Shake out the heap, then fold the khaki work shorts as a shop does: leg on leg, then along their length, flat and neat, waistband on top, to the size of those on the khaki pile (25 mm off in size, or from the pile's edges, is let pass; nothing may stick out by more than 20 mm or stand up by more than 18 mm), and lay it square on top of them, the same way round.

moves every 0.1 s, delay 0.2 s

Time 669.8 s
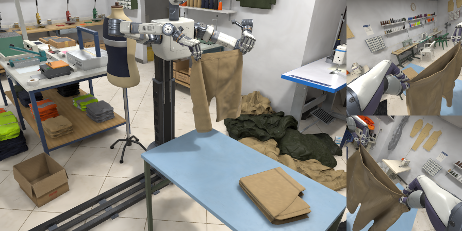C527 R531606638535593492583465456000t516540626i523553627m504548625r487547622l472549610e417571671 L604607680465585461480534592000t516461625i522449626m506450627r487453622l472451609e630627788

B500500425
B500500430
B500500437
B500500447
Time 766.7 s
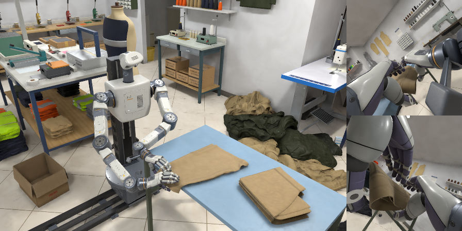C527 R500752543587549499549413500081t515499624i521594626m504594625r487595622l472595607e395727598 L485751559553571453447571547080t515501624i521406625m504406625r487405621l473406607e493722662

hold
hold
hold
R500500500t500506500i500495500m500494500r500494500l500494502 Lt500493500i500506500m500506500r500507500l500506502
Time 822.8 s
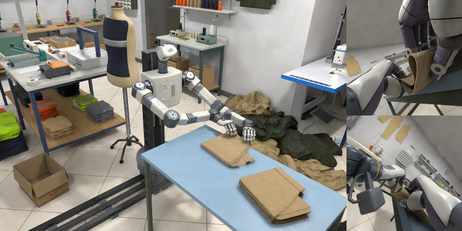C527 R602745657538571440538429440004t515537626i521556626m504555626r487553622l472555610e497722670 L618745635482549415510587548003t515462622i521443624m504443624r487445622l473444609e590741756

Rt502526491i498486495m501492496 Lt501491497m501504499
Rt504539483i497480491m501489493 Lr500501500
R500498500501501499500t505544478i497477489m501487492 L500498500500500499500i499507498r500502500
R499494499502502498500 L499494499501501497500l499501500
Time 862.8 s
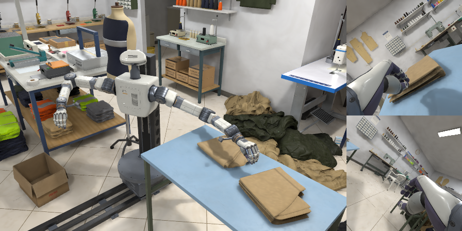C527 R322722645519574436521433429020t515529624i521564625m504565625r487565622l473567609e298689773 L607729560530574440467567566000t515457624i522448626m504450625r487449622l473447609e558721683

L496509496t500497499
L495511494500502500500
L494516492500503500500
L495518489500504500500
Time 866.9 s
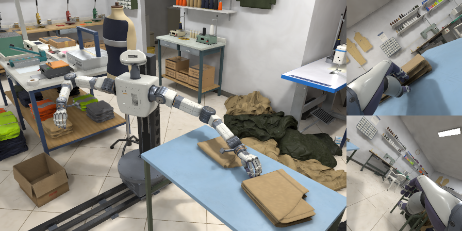C527 R322722645519574436521433429020t515529624i521564625m504565625r487565622l473567609e298689773 L606741548526574438471567568036t513479627i523428629m503427630r486426626l469426612e557714670

L493488519502499501500t501521493m501493498l502493496
L492486519504499502500t501514495m500496499
L490483518505499502500t500501500i500495498
L490483518505499502500t500493503i500496499
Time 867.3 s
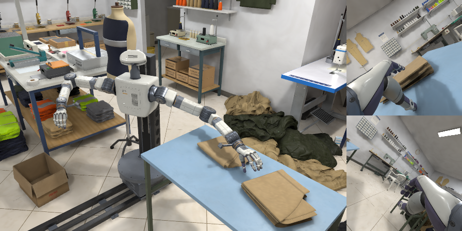C527 R322722645519574436521433429020t515529624i521564625m504565625r487565622l473567609e298689773 L604736554526575439471566569096t515516621i522399626m504394625r487394622l472399604e559717678

L490484518505499502500
L489485518506499503500t500494502
L488486517506499503500
L488486517506499503500e503497511
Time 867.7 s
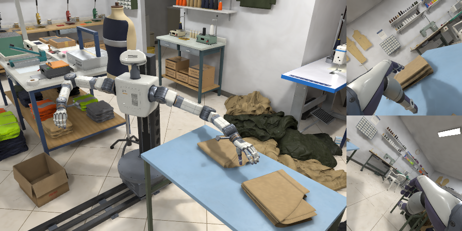C527 R322722645519574436521433429020t515529624i521564625m504565625r487565622l473567609e298689773 L600730561525579444468561572096t515515622i522395624m504394625r488393621l472395602e560719684

L488488518506499502500
L487490519507499502500
L487492520507499503500
L486495520507499503500
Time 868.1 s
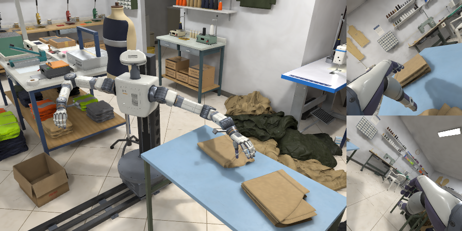C527 R322722645519574436521433429020t515529624i521564625m504565625r487565622l473567609e298690773 L595725568522584451465554576096t515513623i522394624m504394625r488393621l472395602e561718689

L486498520507499504500
L486500520507498504500
L486501520508498504500
L486502520508498504500
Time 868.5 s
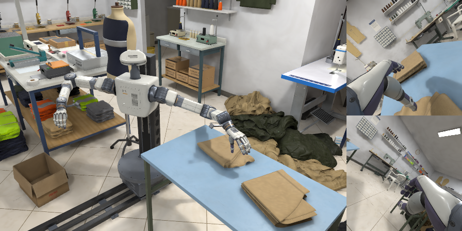C527 R322722645519574436521433429020t515529624i521564625m504565625r487565622l473567609e298690773 L591723575520588458462547580096t515512623i522394624m504394625r488393621l472395602e561719693

L485502519508498504500e501497508
L486503520507498504500
L486503519507498504500e499504505
L486504520507498504500e496511502
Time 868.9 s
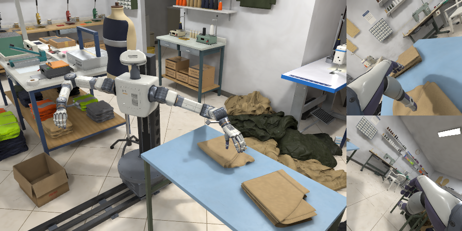C527 R322722645519574436521433429020t515529624i521564625m504565625r487565622l473567609e298689773 L584724584516593468457536583096t515512623i522394624m504394625r488393621l472395602e561720696

L486504519508498504500e497509501
L486505519508498504500
L486507519508498504500
L486507518508498504500
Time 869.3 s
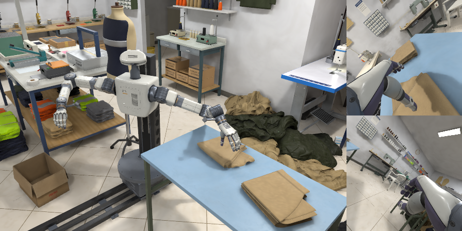C527 R322722645519574436521433429020t515529624i521564625m504565625r487565622l473567609e298689773 L579725591512597477453526585096t515512623i522394624m504394625r488393621l472395602e560722697

L487509517508499504500
L487512516507499504500
L488515515507500504500
L489518514506500504500
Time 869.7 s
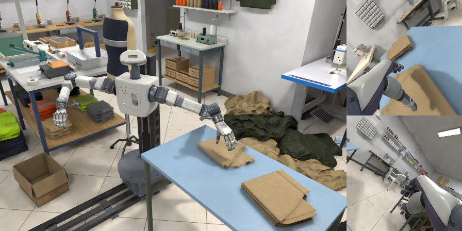C527 R322722645519574436521433429020t515529624i521564625m504565625r487565622l473567609e298690773 L574727598508599486450516585096t515512623i522394624m504394625r488393621l472395602e560723699

L492517511505500503500
L494516509504500502500
L495511506503500502500
L496509505
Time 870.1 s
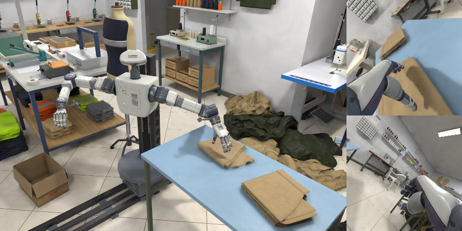C527 R322722645519574436521433429020t515529624i521564625m504565625r487565622l473567609e298690773 L569734604503600495449506586096t515512623i522394624m504394625r488393621l472395602e559724702

L498505502501500501500
L499502501501500500500
L500500500
hold
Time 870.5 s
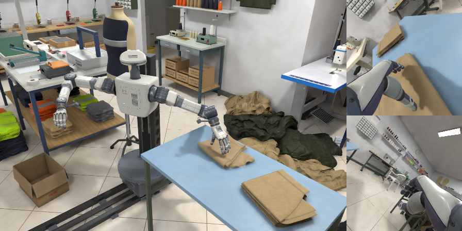C527 R322722645519574436521433429020t515529624i521564625m504565625r487565622l473567609e298690773 L567738606501600498449502586096t515512623i522394624m504394625r488393621l472395602e558726704

hold
L500505500
L500509500e500499505
L500513500
L500512500
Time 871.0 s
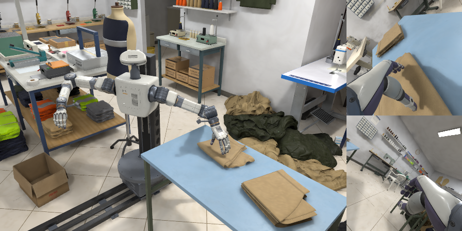C527 R322722645519574436521433429020t515529624i521564625m504565625r487565622l473567609e298690773 L567738607501600498449502586096t515512623i522394624m504394625r488393621l472395602e558725704

L500513500499500500500
L500512500
L500508500
hold
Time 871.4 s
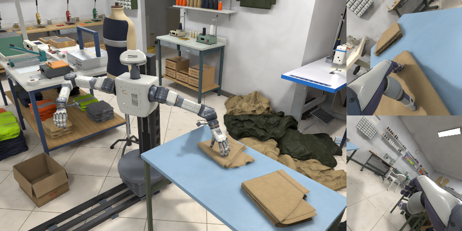C527 R322722645519574436521433429020t515529624i521564625m504565625r487565622l473567609e298689773 L567743606501600498449502586096t515512623i522394624m504394625r488393621l472395602e558726706

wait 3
Lt500499500i499500500
hold
Li499501500
L499502500t500498500
L498502499t500499500m501500500
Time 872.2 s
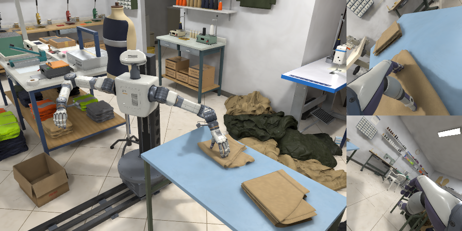C527 R322722645519574436521433429020t515529624i521564625m504565625r487565622l473567609e298689773 L567745606501600498449503586096t515513622i521394624m504393625r488393621l472395602e557727706

L496502497t500502499
L493501496t500504498
L491501494500499500500i501500500
L489501494t501502499
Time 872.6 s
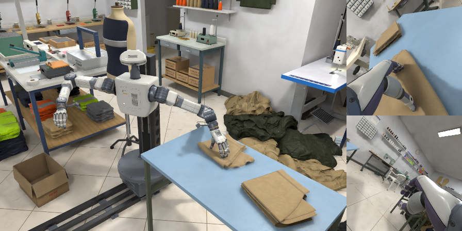C527 R322722646519574436521433429020t515529624i521564625m504565625r487565622l473567609e298689773 L567745606501600498449503586096t514512622i520395624m504393625r488393621l472395602e558727706

L488501493m500500501
L488501493
L488501493501499500500t502500501
L488502493t502500500
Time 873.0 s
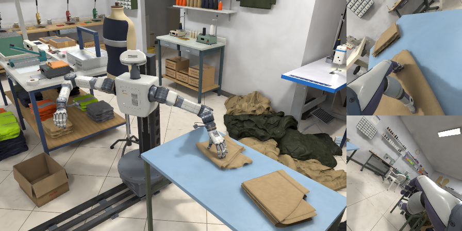C527 R322722645519574436521433429020t515529624i521564625m504565625r487565622l473567609e298689773 L563745604501600497449503586096t514516620i521395624m504393625r488393621l472395602e558726704

L489501494m501501500
L490501494t502500500
L492501496500499501500
L494501496
